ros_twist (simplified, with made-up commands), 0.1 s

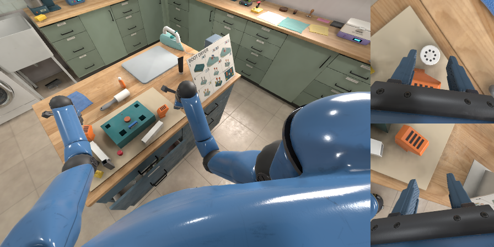R 589 -169 1036, 50 5 -87, 78 -46 42, 52. L 681 400 956, 12 30 -95, 92 -39 0, 56. Base. Camera 94 -24 1640, 49 -19 -85, -36 -93 0

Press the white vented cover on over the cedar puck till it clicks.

right_twist: {linear: {x: 0.000, y: 0.000, z: 0.000}, angular: {x: 0.00, y: 0.00, z: 0.00}}
right_gripper: {position: 0.052}
left_twist: {linear: {x: -0.002, y: 0.012, z: -0.022}, angular: {x: 0.04, y: -0.02, z: 0.00}}
left_gripper: {position: 0.056}
cmd_vel: {linear: {x: 0.000, y: 0.000}, angular: {z: 0.00}}
